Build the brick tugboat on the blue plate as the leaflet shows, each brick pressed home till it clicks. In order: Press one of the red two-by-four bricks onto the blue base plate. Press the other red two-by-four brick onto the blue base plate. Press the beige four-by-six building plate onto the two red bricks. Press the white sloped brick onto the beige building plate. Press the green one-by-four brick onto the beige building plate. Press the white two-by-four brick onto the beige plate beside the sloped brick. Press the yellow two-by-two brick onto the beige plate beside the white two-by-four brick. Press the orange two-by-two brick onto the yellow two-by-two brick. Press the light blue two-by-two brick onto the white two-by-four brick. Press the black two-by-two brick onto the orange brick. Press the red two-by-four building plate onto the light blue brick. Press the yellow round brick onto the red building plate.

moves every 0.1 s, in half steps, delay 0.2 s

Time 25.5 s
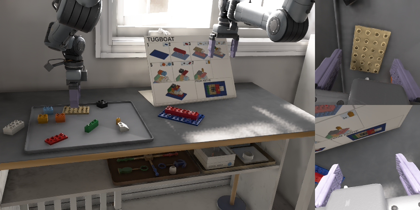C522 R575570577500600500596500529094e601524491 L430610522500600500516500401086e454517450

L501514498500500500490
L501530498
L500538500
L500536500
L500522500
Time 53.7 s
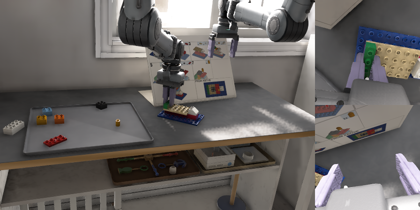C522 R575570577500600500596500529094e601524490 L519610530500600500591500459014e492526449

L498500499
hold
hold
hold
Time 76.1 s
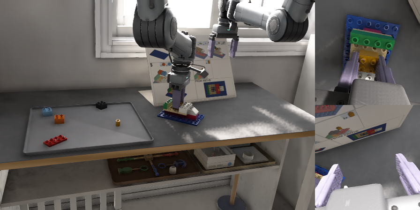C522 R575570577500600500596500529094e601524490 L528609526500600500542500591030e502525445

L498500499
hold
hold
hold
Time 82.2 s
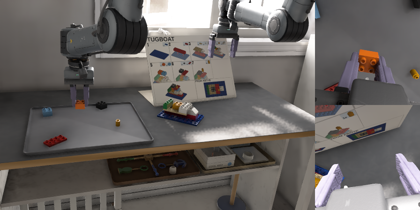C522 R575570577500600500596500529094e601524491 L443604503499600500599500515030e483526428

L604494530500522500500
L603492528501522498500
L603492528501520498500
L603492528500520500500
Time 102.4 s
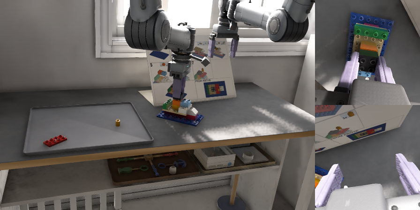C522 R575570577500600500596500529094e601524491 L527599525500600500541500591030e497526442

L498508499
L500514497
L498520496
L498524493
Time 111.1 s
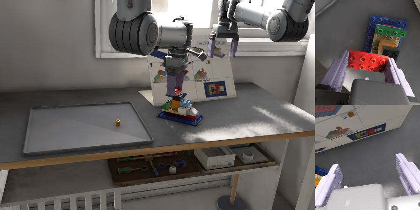C522 R575570577500600500596500529094e601524490 L528591518500600500541500591063e492527436

L525518514
L509514505
hold
hold
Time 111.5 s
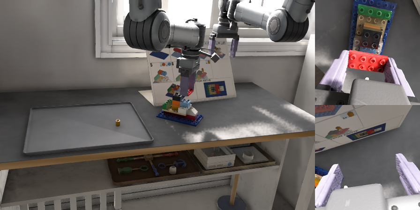C522 R575570577500600500596500529094e601524490 L535594522500600500541500591063e497526442

hold
L497512500
L497524500
L498528499
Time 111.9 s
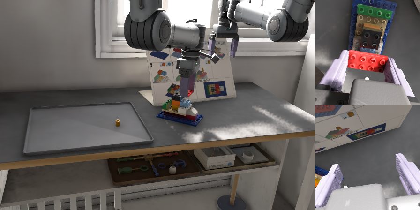C522 R575570577500600500596500529094e601524491 L534595522500600500541500591063e497526442

L497524500
L497518500
L500510500
hold
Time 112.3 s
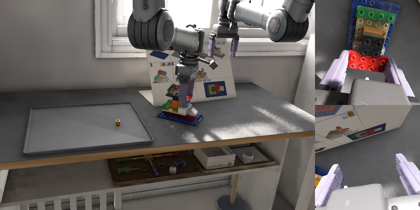C522 R575570577500600500596500529094e601524491 L534601522500600500541500591063e499526442

hold
L498506499
L497514497
L498522496
L497524495
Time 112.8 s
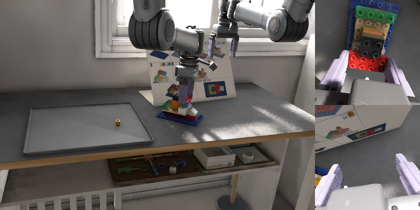C522 R575570577500600500596500529094e601524490 L534601522501600500541500591063e500526441

L497524495
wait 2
L498512496
L497502497502500501510
L498500499502500501509
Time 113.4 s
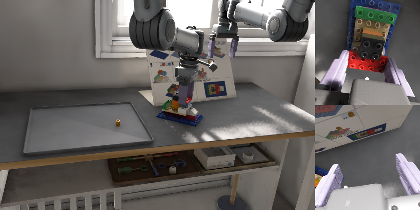C522 R575570577500600500596500529094e601524490 L534602522501600500541500591063e500526442

hold
hold
L500496500
L500482500
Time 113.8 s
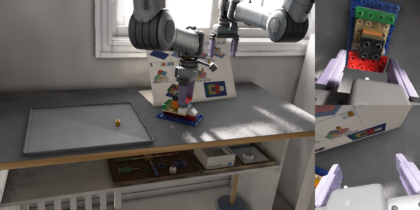C522 R575570577500600500596500529094e601524491 L534602521500600500541500591073e500526441

L496466499
L478456492500502500500
L453456481500504500466
L428474470497508500500
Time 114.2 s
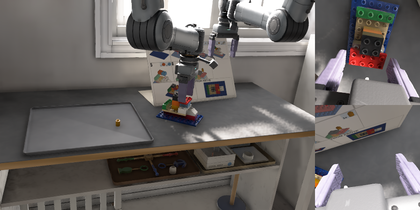C522 R575570577500600500596500529094e601524491 L533596521500600501541499591072e496526440

L412494464497510500500
L407508461500512500500
L405518460500512500500
L407522461500512500500
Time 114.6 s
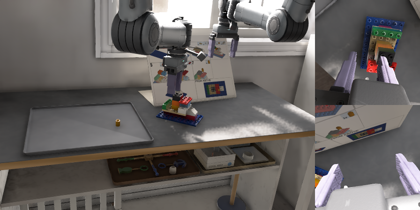C522 R575570577500600500596500529094e601524491 L517592514500600500547500588038e489527428

L408526463500514500500
L409530461502514501500
L411532462502512501500
L411536462499512502500e514494475
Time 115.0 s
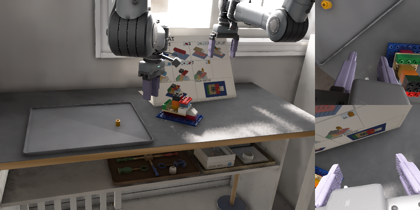C522 R575570577500600500596500529094e601524490 L496597506501600500556500583038e491525416

L418538466499510502500e509496487
L436538473500508500500e508500497
L459536483e506502502
L480526493e499502504
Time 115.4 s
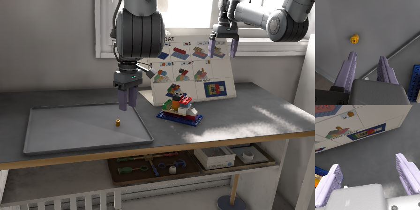C522 R575570577500600500596500529094e601524491 L477605498500600500563500578038e495524413

L493514499e496500505
L499506502e497500503
hold
hold
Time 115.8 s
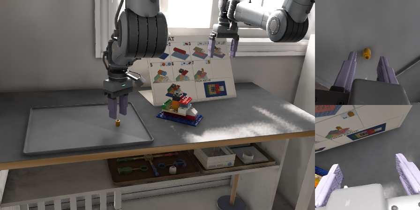C522 R575570577500600500596500529094e601524491 L473610496500600500563500577038e495524414

hold
L500514497500500500490
L500526497
L498530499
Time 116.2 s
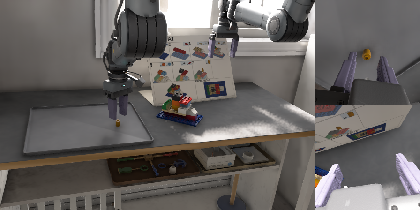C522 R575570577500600500596500529094e601524491 L473611496500600500563500577038e494524414

L498530499
L498520499
L500506500
hold
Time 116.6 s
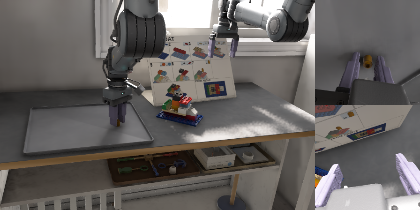C522 R575570577500600500596500529094e601524491 L473617496500600500563500577028e494525415

L500498500500500500472
L500500500
hold
hold
hold
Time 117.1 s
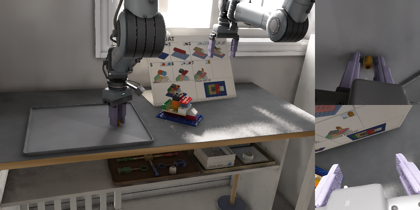C522 R575570577500600500596500529094e601524491 L473617496500600500563500577015e494525416

hold
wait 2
L500482500
L506462502
L525444508
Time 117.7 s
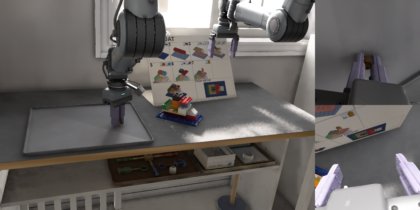C522 R575570577500600500596500529094e601524491 L473617496500600500563500577014e494525416

L548432518
L568438525
L580450530
L586458532
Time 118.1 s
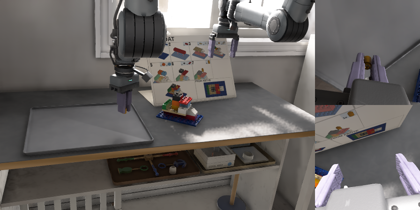C522 R575570577500600500596500529094e601524491 L483602499500600500563500577014e493524412

L590462533500500500500
L592468535
L592472535
L595476534
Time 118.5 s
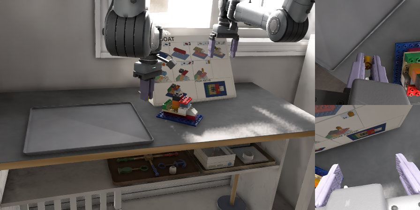C522 R575570577500600500596500529094e601524491 L500595506500600500563500577014e488525416

L596482536
L596488536
L590494533
L571506528
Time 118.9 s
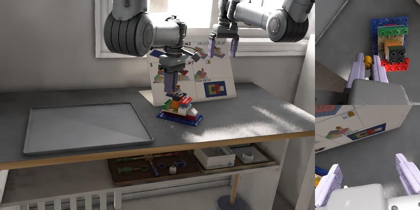C522 R575570577500600500596500529094e601524490 L523590514500600500563500577014e488527432

L548516518
L525518508
L507514501
hold
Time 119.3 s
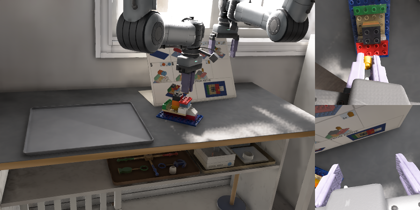C522 R575570577500600500596500529094e601524490 L535592519500600500563500577014e494527439

hold
hold
L502510501
L503518500
L503518500
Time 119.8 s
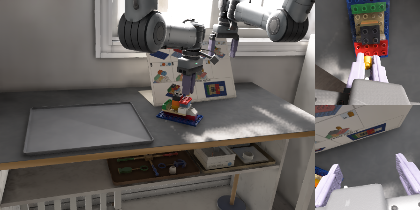C522 R575570577500600500596500529094e601524491 L535593519500600500563500577014e494527439

L500516500
L498514499
hold
L500504500
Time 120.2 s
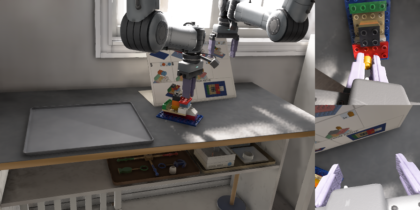C522 R575570577500600500596500529094e601524491 L535597519500600500563500577014e495527439

L500502500
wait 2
L497500500
L497502500
L497506500
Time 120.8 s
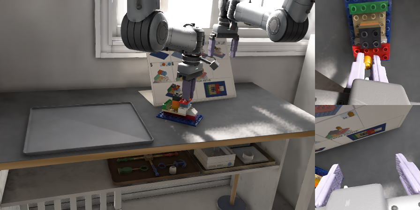C522 R575570577500600500596500529094e601524491 L535598519500600500563500577014e495527439

L497512497
L495518496
L497522495
L497522495
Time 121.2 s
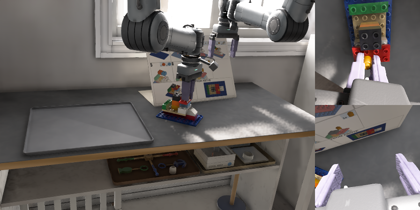C522 R575570577500600500596500529094e601524491 L535599519500600500563500577014e496527439

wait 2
L497512497
L497502497500500500510
L497500497
L498500499
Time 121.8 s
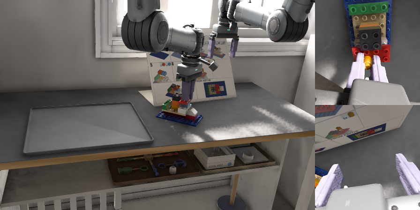C522 R575571577500600500596500529094e601524490 L535599519500600500563500577014e496527439

hold
hold
hold
L500496500
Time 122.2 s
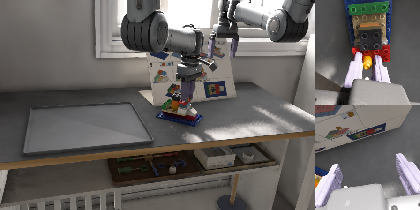C522 R575570577500600500596500529094e601524491 L535599518500600500563500577024e496527439

L500482500
L500464500500500500540
L494442498500500500540
L482430490499500502540
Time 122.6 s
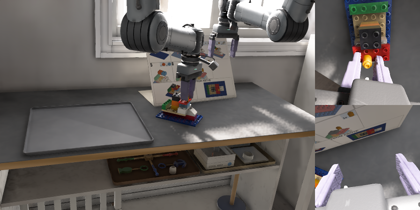C522 R575570577500600500596500529094e601524491 L535596518500600500563500577031e494527439

L454442476499500502540
L431460461500500500527
L416478451
L417488452
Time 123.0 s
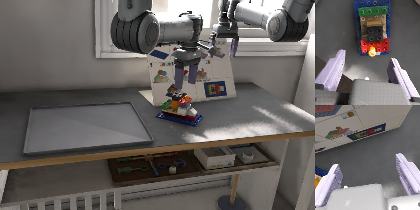C522 R575570577500600500596500529094e601524491 L528583515500600500563500577089e486527432

L432494462
L450496472
L469498484
L485500493
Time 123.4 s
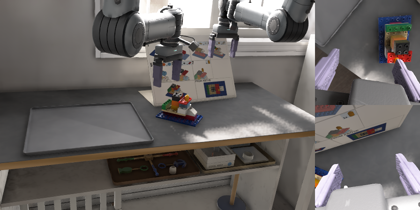C522 R575570577500600500596500529094e601524491 L511580505500600500563499577094e481525419

L496500499
hold
hold
hold
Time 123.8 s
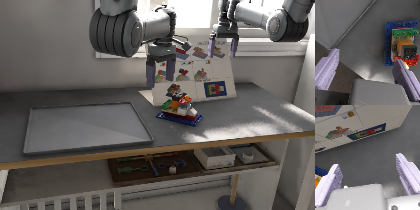C522 R575570577500600500596500529094e601524491 L509580504500600500563500577094e481525418

hold
hold
hold
hold
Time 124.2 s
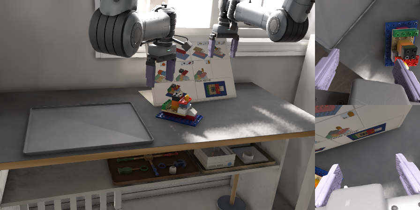C522 R575570577500600500596500529094e601524491 L509580504500600500563500577094e481525418

hold
hold
hold
hold
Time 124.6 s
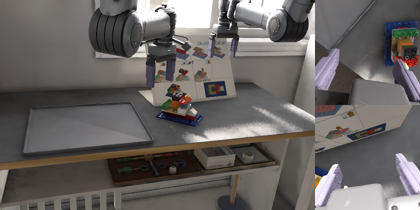C522 R575570577500600500596500529094e601524491 L509580504500600500563500577094e481525418

done
